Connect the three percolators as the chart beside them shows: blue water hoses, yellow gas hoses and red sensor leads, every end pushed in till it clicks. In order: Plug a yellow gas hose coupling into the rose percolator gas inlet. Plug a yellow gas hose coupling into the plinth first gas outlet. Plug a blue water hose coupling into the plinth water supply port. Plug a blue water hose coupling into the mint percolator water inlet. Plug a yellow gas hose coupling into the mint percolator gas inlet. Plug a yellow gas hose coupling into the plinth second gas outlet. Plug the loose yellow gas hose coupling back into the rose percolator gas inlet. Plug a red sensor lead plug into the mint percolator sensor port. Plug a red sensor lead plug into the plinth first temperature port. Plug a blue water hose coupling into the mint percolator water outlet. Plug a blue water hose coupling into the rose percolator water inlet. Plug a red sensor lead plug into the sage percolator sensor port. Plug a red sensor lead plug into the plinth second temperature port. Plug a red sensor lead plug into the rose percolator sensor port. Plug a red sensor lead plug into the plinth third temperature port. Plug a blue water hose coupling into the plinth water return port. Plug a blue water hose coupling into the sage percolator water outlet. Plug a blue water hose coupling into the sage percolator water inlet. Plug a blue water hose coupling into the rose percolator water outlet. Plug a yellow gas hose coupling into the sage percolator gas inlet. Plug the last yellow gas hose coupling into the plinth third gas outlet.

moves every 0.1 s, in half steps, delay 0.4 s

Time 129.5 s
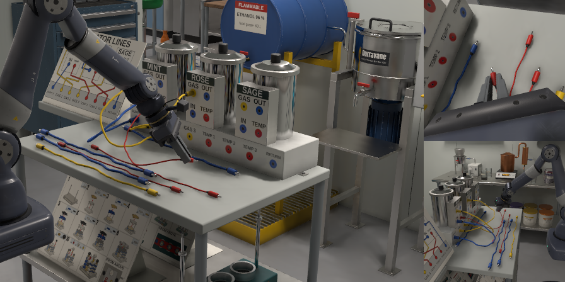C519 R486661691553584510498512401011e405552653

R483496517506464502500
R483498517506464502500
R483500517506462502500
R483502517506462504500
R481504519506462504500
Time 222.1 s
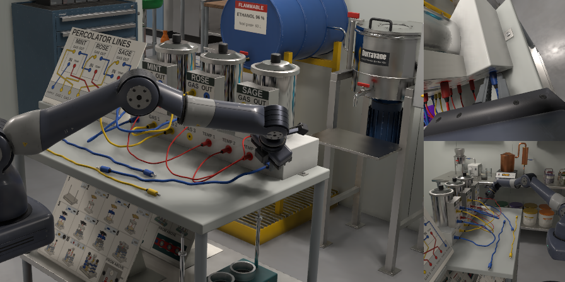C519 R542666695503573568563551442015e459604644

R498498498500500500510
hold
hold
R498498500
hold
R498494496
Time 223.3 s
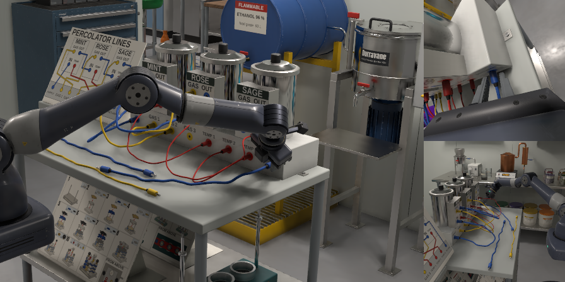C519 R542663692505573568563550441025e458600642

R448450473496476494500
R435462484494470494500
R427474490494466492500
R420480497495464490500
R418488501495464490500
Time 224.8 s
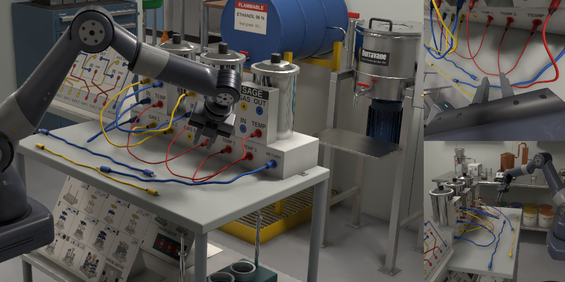C519 R491648684473581553596529504025e432565641

R421518517503464490500
R421516517503464490500
R421516519504464492500
R421516521506462492500
R421516521506462492500
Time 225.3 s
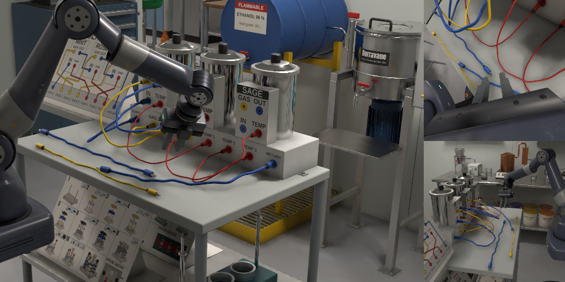C519 R470653688465583544591518537025e422559645

R423516519506464492500
R425516519508464494500
R425516521508464494500
R429520520508468494500
R437524516506472496500
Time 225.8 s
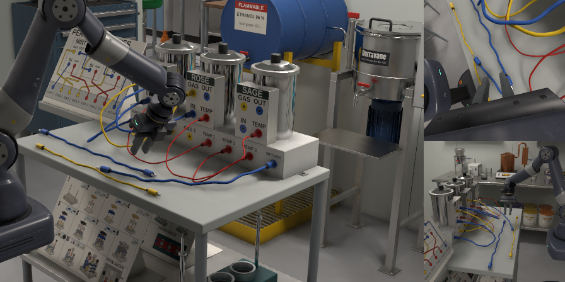C519 R448658694459584534573509567025e413554649

R455524511506478498500
R472522508504486498500
R486514503
hold
hold
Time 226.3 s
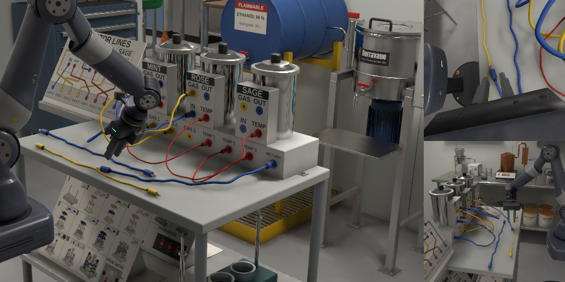C519 R431664698454585527552501586025e409553653

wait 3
R502500498
hold
R502500500
R500500500
hold
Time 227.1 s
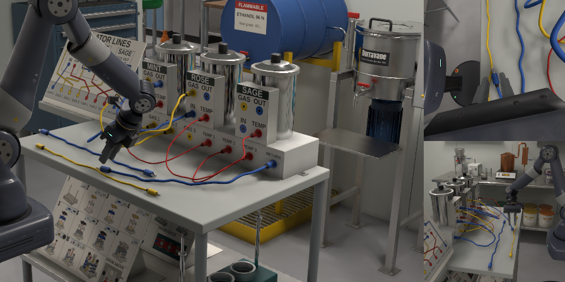C519 R429666699454585527550500587025e409554654

R500502498500500500497
R500510498500504500500
R498520498500508500500
R498522498
R500520500500502500500
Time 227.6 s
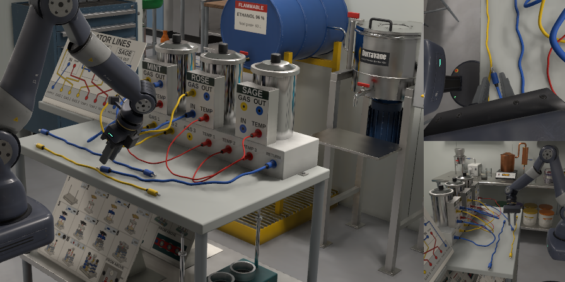C519 R430667699454585527550500587022e410554654

R504510506
R509502511
R509500511
R507504510
R502508506
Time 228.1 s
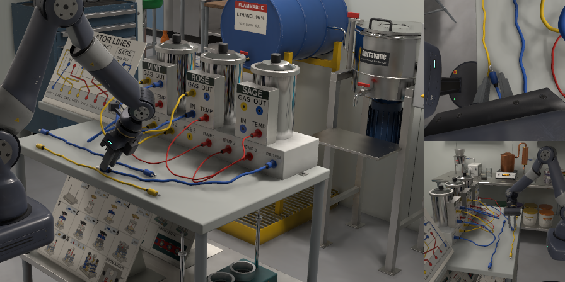C519 R430672699455585528553500585022e412556656

R500510502
R500508498
R500506498
R500504498
hold
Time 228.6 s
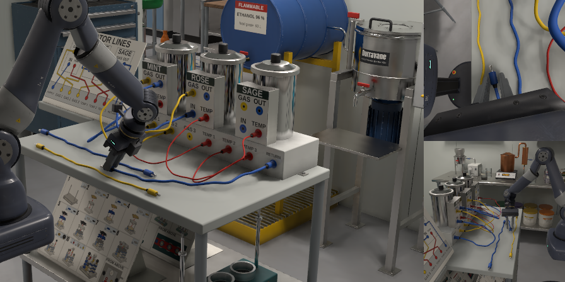C519 R431673702455585528553500585022e414557658

R498500498500500500478
hold
hold
R500500500
hold
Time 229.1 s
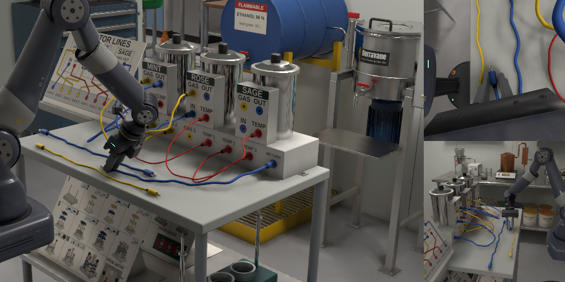C519 R431674702455585528553500585016e415558658

R500494498
R502486498
R510476495502504500500
R520466493502510500500
R532460492500518500500
R542460491500526500500
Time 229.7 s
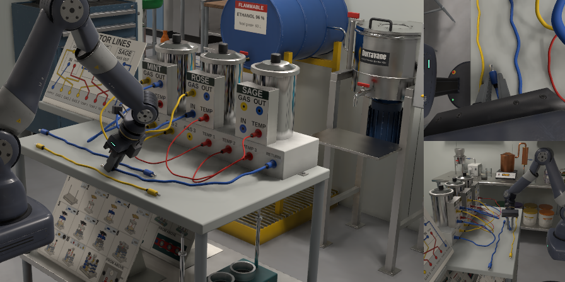C519 R432673701455585528553500585015e414557658

R552460491500532500500
R556462491500534500500
R556462491500534500500
R556462491500536500500
R558462491500536500500
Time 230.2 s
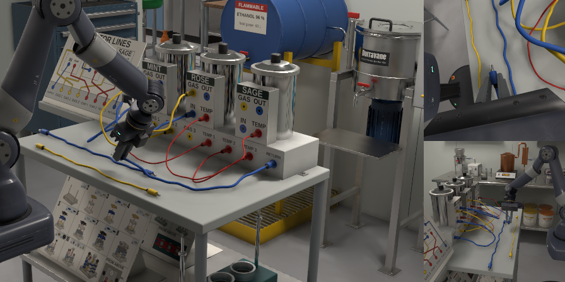C519 R441663700461584537569500573015e411554651

R558462491500536500500
R556462491500536500500
R556462491500536498500
R558462491500536498500
R558462491500536500500
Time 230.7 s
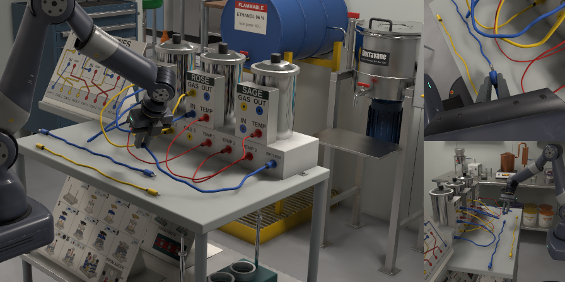C519 R457653697475584548589500546015e409552646

R558462491500536500500
R558462491500536500500
R554464493500534500500
R556462491500536498500
R558464491500536498500
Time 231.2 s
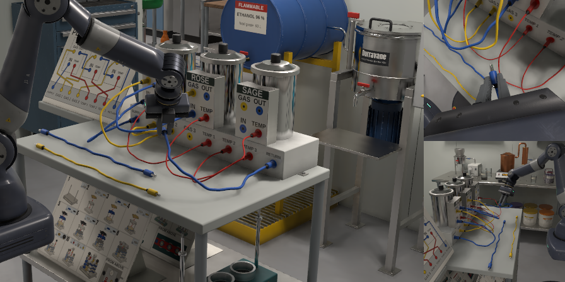C519 R473642695493584553599500512015e407551643

R558466491500536500500
R562472490500536500500
R564480490500536500500
R566488490500536500500
R566494490500536498500
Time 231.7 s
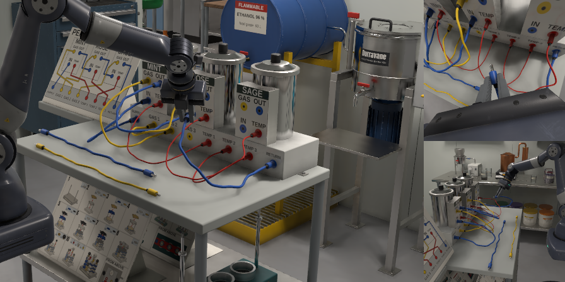C519 R489633693511585552598501479015e407551642

R566496490500536498500
R566498492500534500500
R562500498500530500500
R557504509500522498500
R545506515500514498500
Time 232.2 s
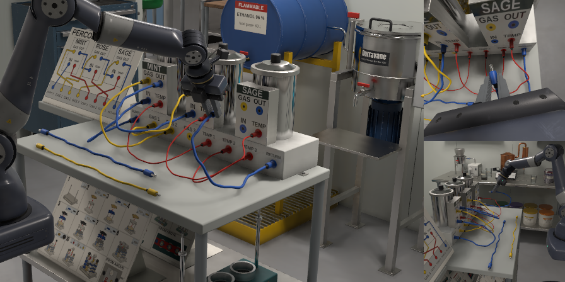C519 R507629690528585546585501447015e413553643

R529508516
R515504511500502500500
hold
hold
R498498498500500498500
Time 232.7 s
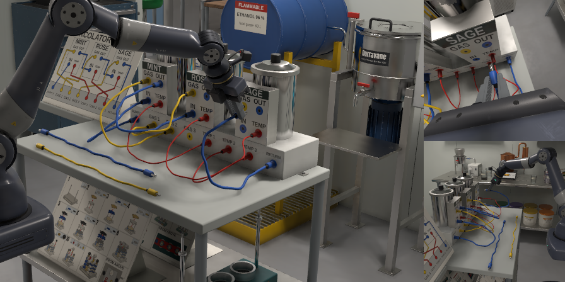C519 R521631693535585540574501433015e422559647

hold
R500498502
R509498510
R519500519
R526500529
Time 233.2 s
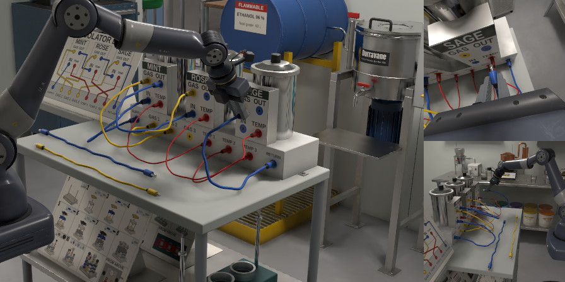C519 R522631693536585539573500432015e423559647

R528498532500502500500
R526496527
R517498519
R513498515
R515496513
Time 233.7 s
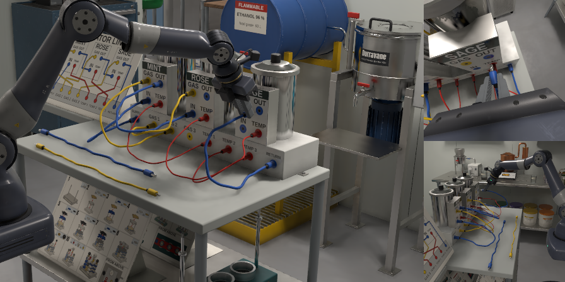C519 R527631699536585539573500432015e428564650

R517496517
R517496515
R519498517
R519498517
R513496509
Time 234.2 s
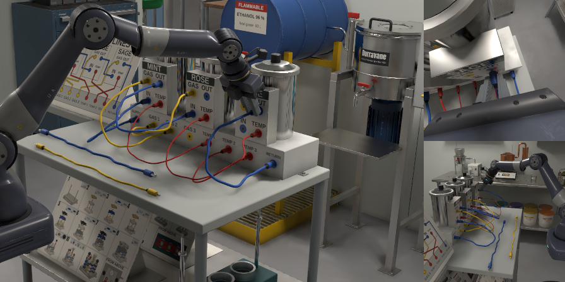C519 R530631703535586538573501432015e432568653

R508498506
R504498502
R502498500
hold
R502496500
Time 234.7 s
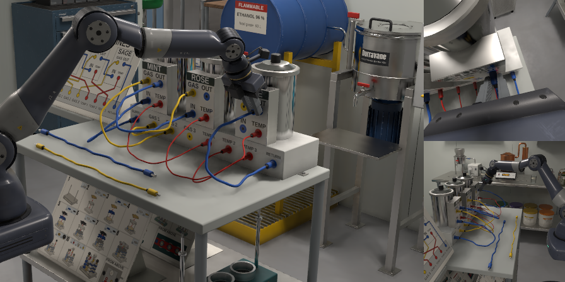C519 R531631704535586538573501432015e433569654

hold
hold
R498498500500500500500
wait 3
R500498498500500500510
hold
R498500498
hold
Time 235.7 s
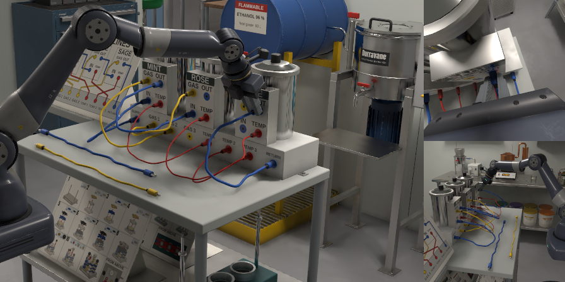C519 R531631704535585539573501432015e432568653

R498496498
R496490494
R489480489502500498500
R477472481502504498500
R465468478500510500500
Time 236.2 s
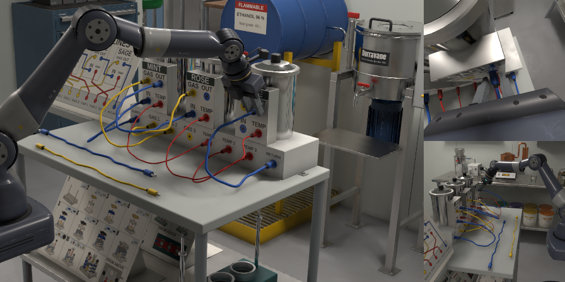C519 R531631704535585539573501432025e432568653

R453476481500518500500
R443488487500526500500
R437502490500532500500
R436512494500536500500
R436520494500538500500
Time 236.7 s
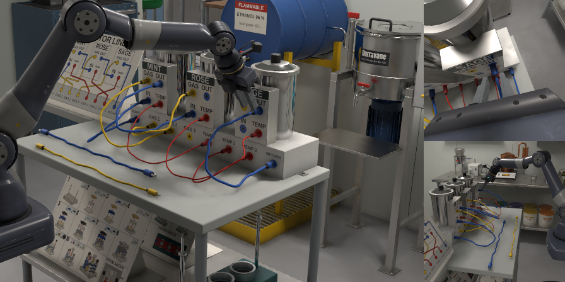C519 R524625700539585537568501426025e423561650

R438524496500538500500
R440526496500538502500
R440528494500538502500
R442530493500538500500
R442532495500538500500
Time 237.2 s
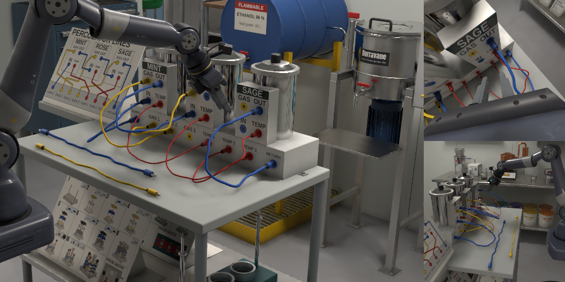C519 R507629698549584522539501408025e408552650

R442532495500538502500
R442532493500538502500
R445534493500538500500
R446536495500538500500
R446540495500538500500
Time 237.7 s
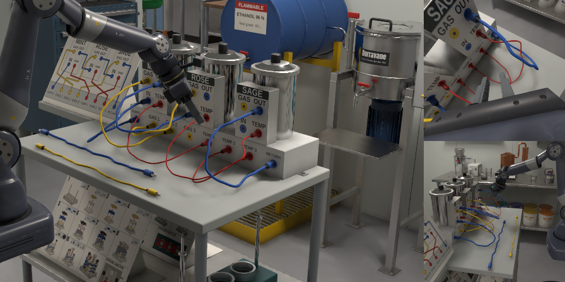C519 R491638696553585503504501400025e400549651

R450540495500538500500
R450542495500538502500
R450544495500536502500
R450544495500536500500
R450542495500538500500
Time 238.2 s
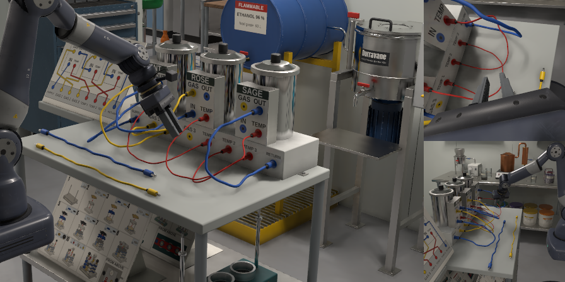C519 R477648695551585484469500405025e398550656

R456542497500534500500
R464546496502528502500
R476540495502518502500
R486528497500510500500
R494514498
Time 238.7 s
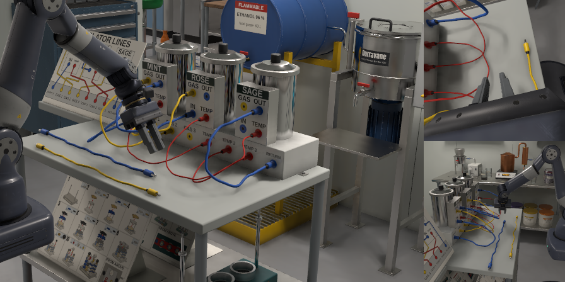C519 R463660694542584467439500421025e400554665

hold
hold
R500506500500498500500
R500514500500496500500
R500522500500494500500
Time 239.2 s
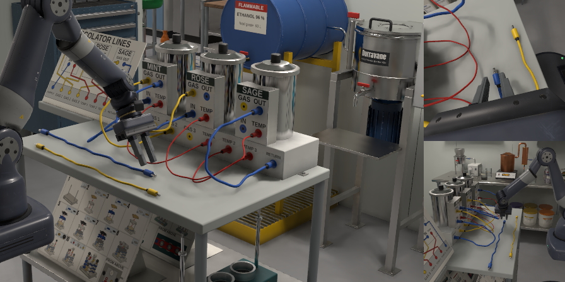C519 R460667694539585464432500427025e402556669

R498528500
R498524500
R500516498
R500508498
R500506498
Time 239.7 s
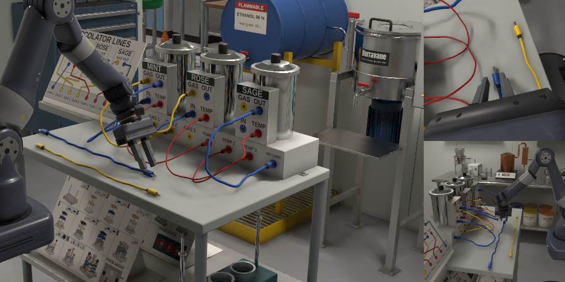C519 R460671694540585465434500425025e403558671

hold
hold
R500500498500498500475
hold
hold
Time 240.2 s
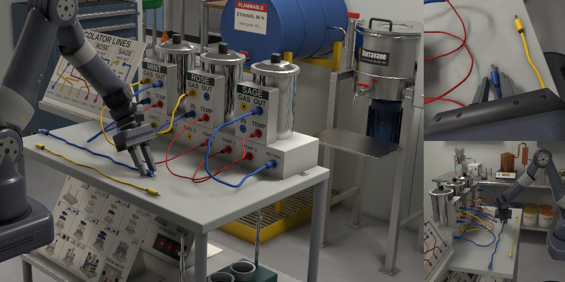C519 R460674694540585465434500425025e404559673

hold
R500498498
R498492500
R498480502
R498462502
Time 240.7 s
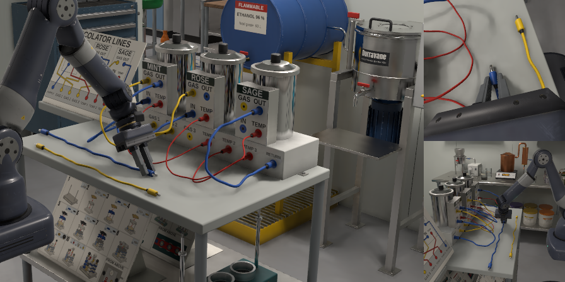C519 R460674694540585465435500424015e404559673

R500446502500498500500
R508438500500490500500
R518438499500482500500
R532444498500474500500
R542454499500468500500
R546458499500466500500
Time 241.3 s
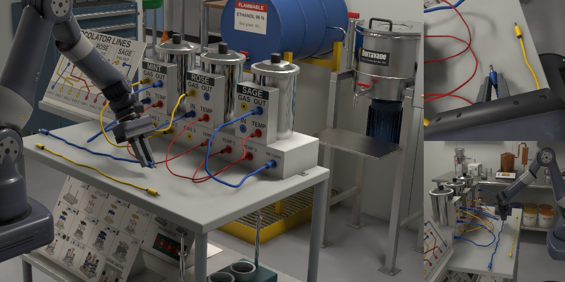C519 R459665695541585466436500423015e400554667

R544460499500464500500
R544460497500464500500
R544460497500464500500
R542464499500464500500
R542468501502462500500
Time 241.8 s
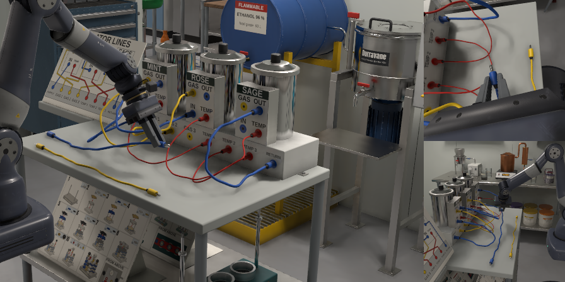C519 R469652695548585478459500409015e397550657

R540476502502464500500
R538480500500464498500
R536484502500464498500
R536486502500464500500
R536488502500462500500
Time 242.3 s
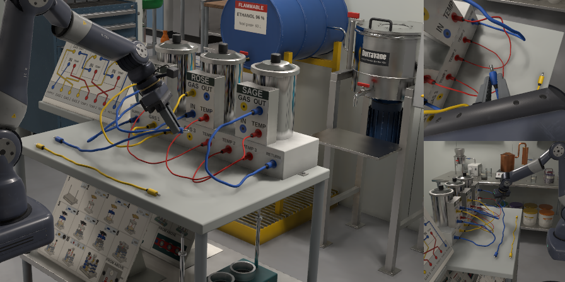C519 R481642695552585497493501400015e396548651

R536486502500462500500
R534486502500464500500
R534486502500464500500
R534488502500464500500
R536486502500464500500
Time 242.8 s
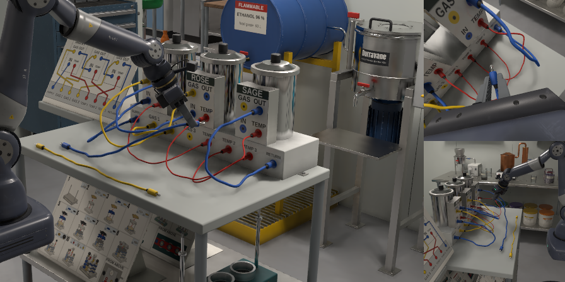C519 R491638696551585515528501404015e400549648

R534490502500464498500
R532496504500466498500
R526516504500472500500
R522538505500480500500
R521552511
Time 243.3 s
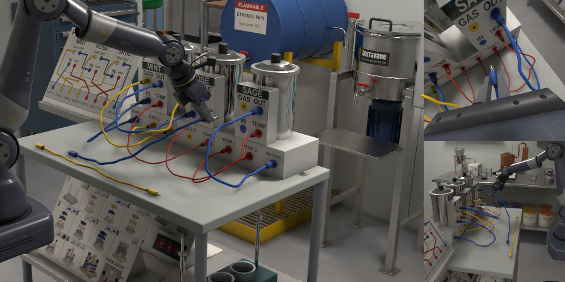C519 R501635697542585532559501419015e407551647

R521552517500496500500
R517536519
R515520515
R507506510
hold
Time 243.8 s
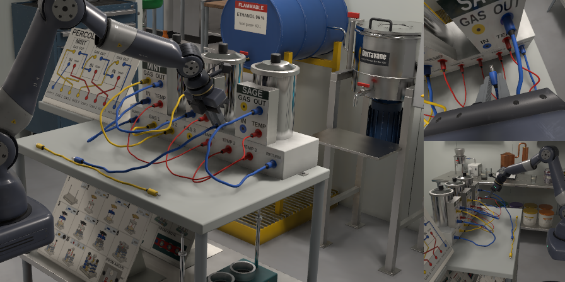C519 R509643700536585539573501431015e418557650

hold
hold
hold
hold
R498498498
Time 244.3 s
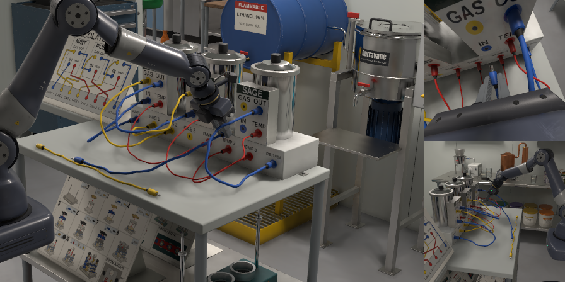C519 R511647703536585539573501432015e421559652

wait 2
R508498508
R519498519
R528500528
R530498530
R526498525
R519498519
R515498517
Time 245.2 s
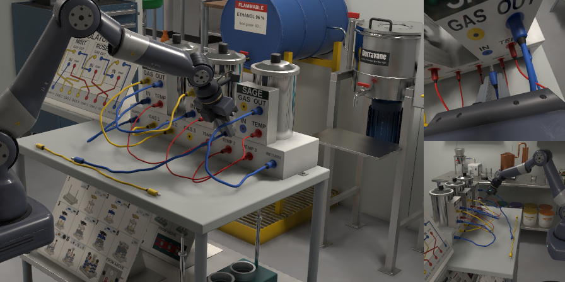C519 R515647707535585539573501432015e424562654

R513498515
R517496515
R519496515
R519496515
R519496515
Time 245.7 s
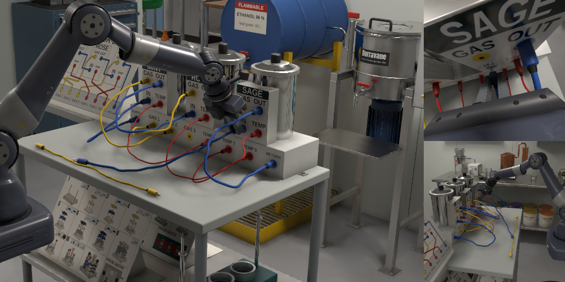C519 R520647712535585539573501432015e429566657

R510496507
R508496506
R504496502
R502496498
R502496498
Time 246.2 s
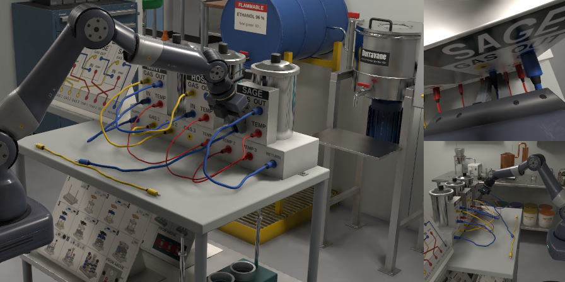C519 R521647714534586539574501432015e430568658

hold
hold
R500498498500500500500
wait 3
R498498498500500500510
hold
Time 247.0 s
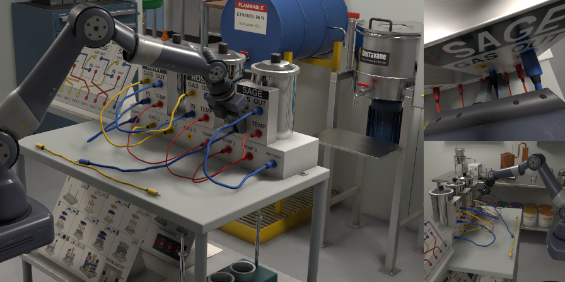C519 R521647714535585539574501432015e430567658

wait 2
R498496496
R494486492502500498500
R487472483
R476454473
R468442470
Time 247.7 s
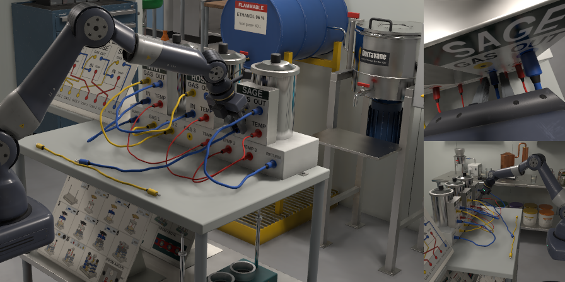C519 R521647713535585539574501432025e429567658

R458444474500494500500
R451458483500484500500
R443480491500474500500
R436500500500468500500
R430510504500464500500
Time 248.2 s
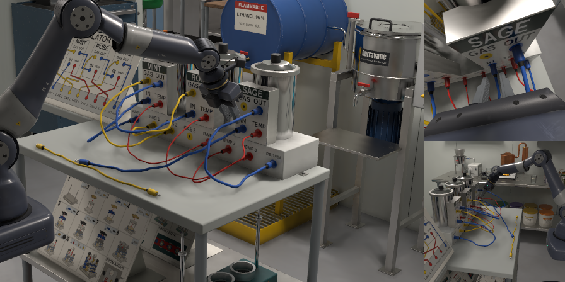C519 R514636707535585540575501434025e420559652

R426516504500462500500
R426518502500462500500
R428516502500462500500
R426516504500460502500
R428516504500462502500
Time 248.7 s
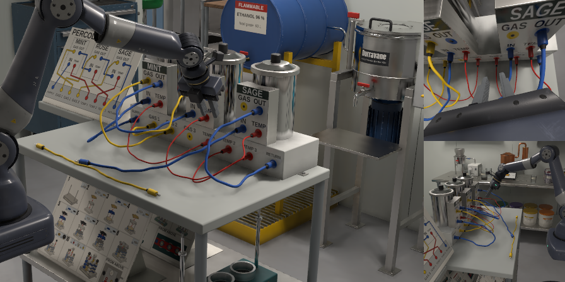C519 R497635707522584549591500459025e412554649

R428518504500462500500
R428516502500462500500
R426518502500462500500
R428518504500462500500
R428516504500462500500
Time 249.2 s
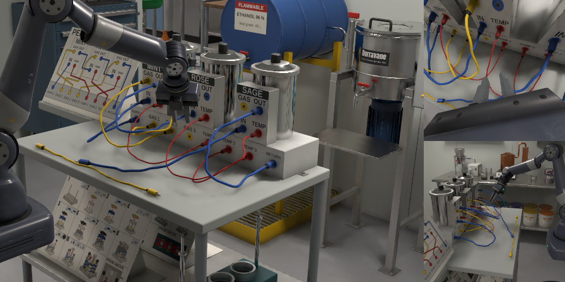C519 R477640708503584554600500494025e407551647

R426516502498460502500
R428518502498462502500
R428520504500462500500
R428522504500462500500
R428522502500462500500
